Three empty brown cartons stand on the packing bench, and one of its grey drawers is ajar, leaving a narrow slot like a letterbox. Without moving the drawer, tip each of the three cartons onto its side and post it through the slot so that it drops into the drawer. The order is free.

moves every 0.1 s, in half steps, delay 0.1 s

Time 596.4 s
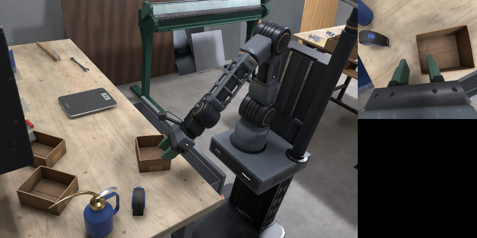C535 R506672438438577486478500597042e589583490

R455520492498500501486
R464516493
R471514492500500500474
R481508495
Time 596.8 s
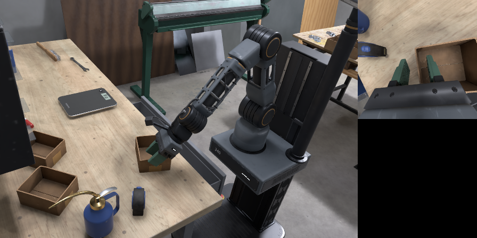C535 R497676436437577485477500597037e580585484

R489504499
hold
hold
hold
R500500500500500500484
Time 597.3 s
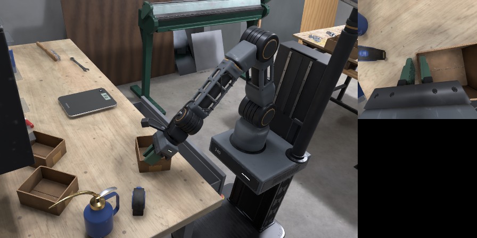C535 R495677436437577486478500597016e578586483

hold
hold
hold
hold
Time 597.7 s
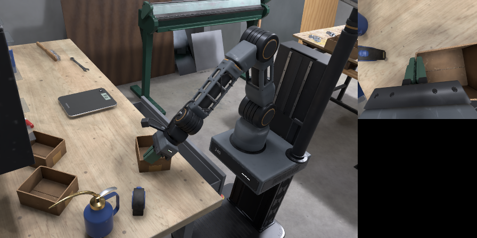C535 R495677436438577486478500597003e578586483

hold
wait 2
R503484500502498496500
R507470502504498492500
R513468507507496487500
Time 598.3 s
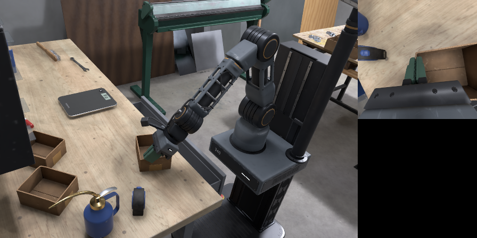C535 R495675436439578486477500597002e578586483

R520476510511494479500
R530480512512492470500
R541482516514492466500
R548488518516490465500
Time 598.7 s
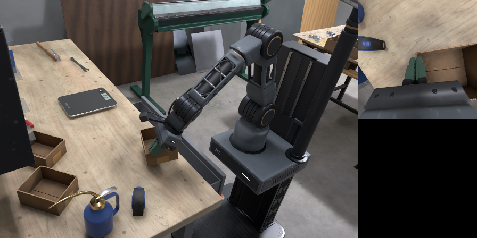C535 R500670438454588490472497596002e582585486

R550494519516490465500
R549498520516490465500
R549502523517490464500
R549506523517492464500
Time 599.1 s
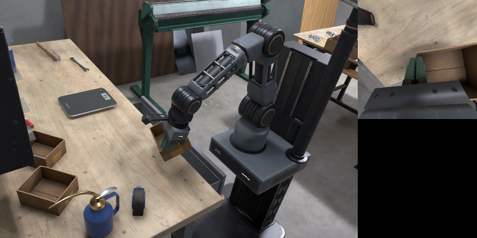C535 R511669442478598498464494593002e583584488

R550508522517492464500
R549510523516490465500
R549510523516490465500
R549512523517492464500
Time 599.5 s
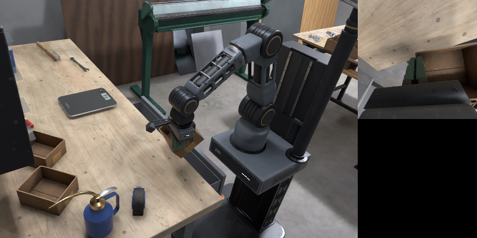C535 R522670447504600508456494590002e582585487

R547514524517492464500
R546516523517492464500
R546516523516490465500
R543516519517490466500
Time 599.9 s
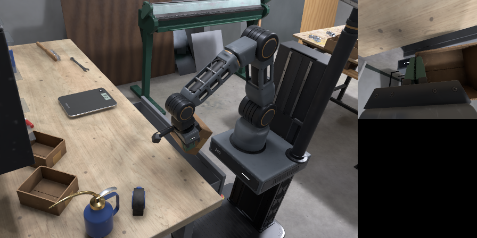C535 R532673451528594520450496586002e578586484

R538518519515492468500
R530518515512494473500
R521516511510496480500
R512510506
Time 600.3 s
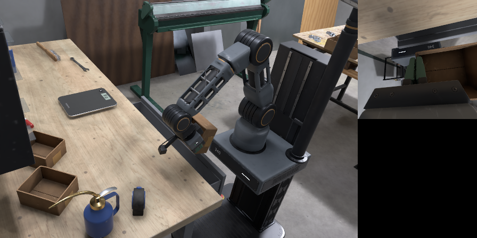C535 R539677455546583531444500583002e573589480

R503504500502498496500
hold
hold
R498528501501502502500
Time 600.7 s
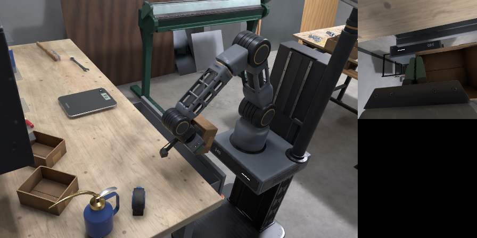C535 R540678455549581533443501582002e571590479

R498556501
R498564501
R500550500
R500532500
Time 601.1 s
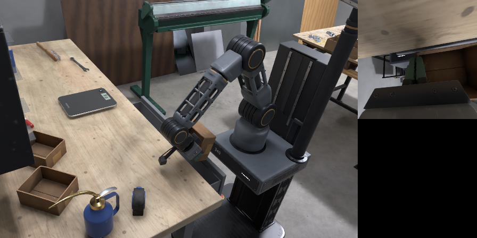C535 R540688455549581533444500583002e567592476

R500516500500500500519
R500506500
hold
hold
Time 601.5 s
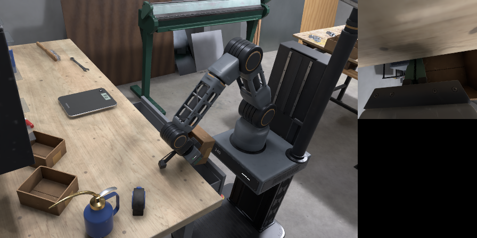C535 R540692455549581533444500583002e565594474

hold
hold
hold
hold
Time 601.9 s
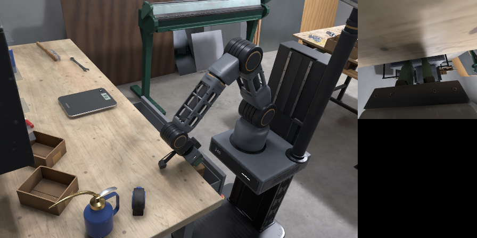C535 R540692455549581533444500583021e565594474

hold
hold
R487482493493498508500
R475462484487494516500
R471452482479490519500
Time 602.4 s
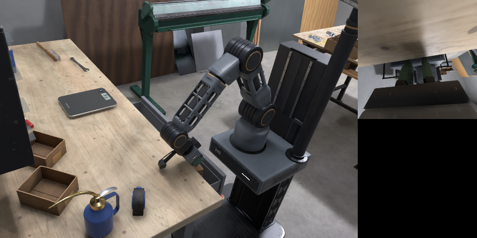C535 R539691454547582532444500583021e566593475

R471454482475484520531
R464458483472480519500
R454464480475478520500
R445470475475478520500
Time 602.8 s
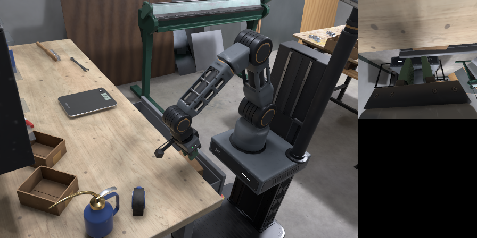C535 R532681451531593521435505575023e573588481

R441474473478476520500
R437476471479476522500
R432480469479474522500
R430482469480472520500
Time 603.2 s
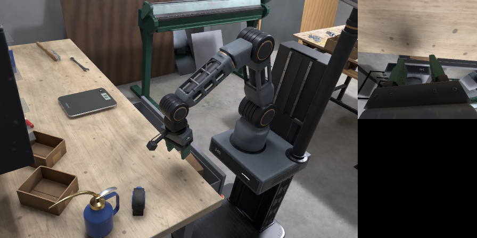C535 R520675445514599509422506562052e574587482

R430484469483472521500
R428486467485472522500
R426488467487470523500
R426492467489470524500
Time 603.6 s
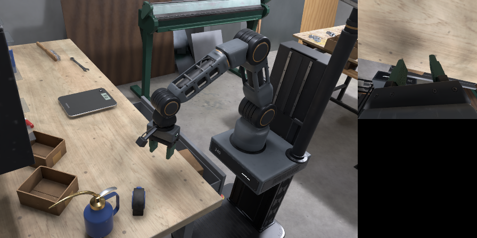C535 R504671439498600498410500544052e571589481

R426494467491470525500
R424494468491470525500
R423496467493470523500
R423498467494470525500
